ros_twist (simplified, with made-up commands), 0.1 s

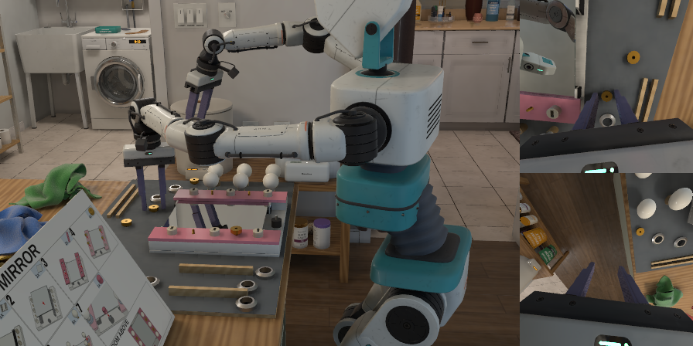R 674 -153 173, 32 -2 -95, 7 100 0, 56. L 615 168 31, 0 0 -100, 83 56 0, 38. Base. Camera -273 1343 651, 41 -84 -35, -90 -43 -2

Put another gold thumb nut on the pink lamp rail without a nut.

right_twist: {linear: {x: 0.000, y: 0.000, z: 0.000}, angular: {x: 0.00, y: 0.00, z: 0.00}}
right_gripper: {position: 0.056}
left_twist: {linear: {x: -0.002, y: 0.002, z: -0.016}, angular: {x: 0.00, y: 0.00, z: 0.00}}
left_gripper: {position: 0.020}
cmd_vel: {linear: {x: 0.000, y: 0.000}, angular: {z: 0.00}}
